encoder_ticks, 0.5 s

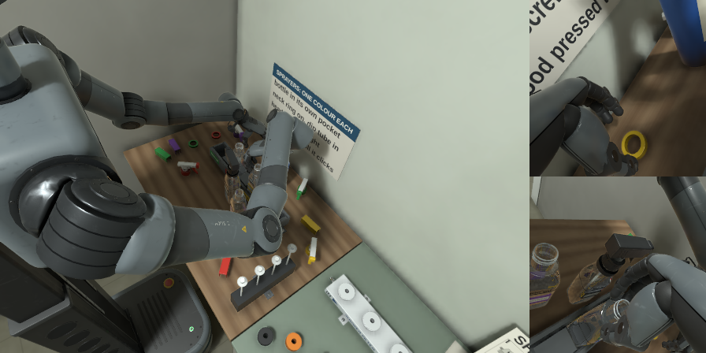R joints 47 17 -45 73 78 -83 -73, 535 29 168, 2 -1 -100, -48 87 -2, 36, tips 17 20 124, 26 73 124, 6 73 125, -15 74 121. L joints 28 19 -19 60 41 -45 -23, 666 223 56, 2 -1 -100, -87 49 -2, 57, tips 16 -10 123, 27 -84 125, 6 -84 125, -16 -84 121. Torso joints 785. Base. Camera 125 -472 907, 43 48 -77, 81 -57 9
2578,2243,1538,2879,2940,1104,1221,36,17,20,124,26,73,124,6,73,125,-15,74,121,2364,2267,1836,2726,2516,1534,1790,57,16,-10,123,27,-84,125,6,-84,125,-16,-84,121,785,0,0,2048

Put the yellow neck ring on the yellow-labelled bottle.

2494,2371,1612,3103,2945,1074,1366,37,17,20,124,26,73,124,6,73,125,-15,74,121,2402,2242,1825,2605,2559,1602,1728,51,17,-15,123,27,-82,125,6,-83,125,-16,-81,121,785,0,0,2048
